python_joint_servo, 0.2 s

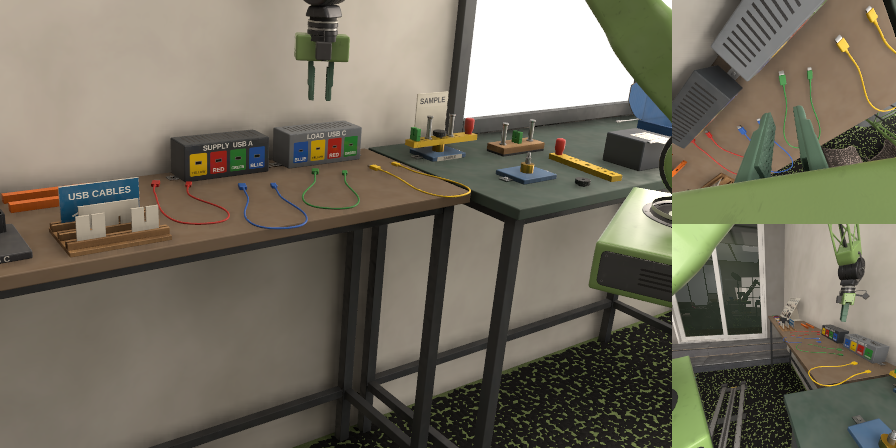R joints 2 35 104 0 41 52, 829 -29 165, 0 0 -100, -81 -58 0, 25. Torso joints 653. Base. Camera 24 1379 490, 44 -83 -35, -87 -49 5
arm.servo_j([0.037, 0.608, 1.817, 0.001, 0.717, 0.909])
arm.gripper.move(0.025)
torso.move(0.653)
base.move(0.000, 0.000, 0.000)

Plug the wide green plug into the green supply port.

arm.servo_j([0.040, 0.627, 1.819, 0.002, 0.695, 0.993])
